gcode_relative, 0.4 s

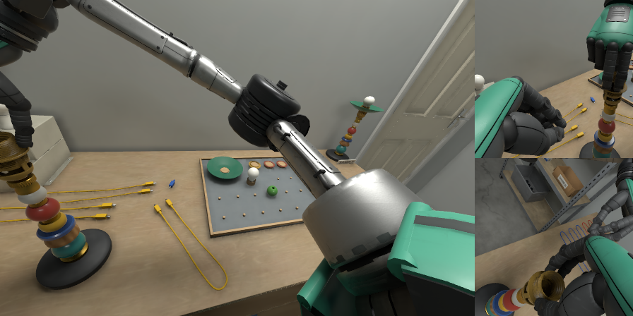R 527 46 312, 0 -1 -100, -9 100 -1, 30, tips 19 23 124, 24 68 126, 6 67 125, -11 43 56, -22 42 51. L 566 209 317, -23 -57 -79, -73 63 -25, 0, tips 14 -43 124, 22 -52 126, 4 -52 125, -12 -51 122, -28 -53 109. Base. Head -41 24. Camera 174 -60 472, 58 -60 -55, -64 -76 15

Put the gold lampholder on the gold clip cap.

T1 G91 G1 X0.5 Y0.5 Z-9.5 A0.0 B0.0 C0.5 S14.7
T1 M100 (thumb) -1.0 0.5 0.3
T1 M100 (index) 0.5 -1.0 -0.1
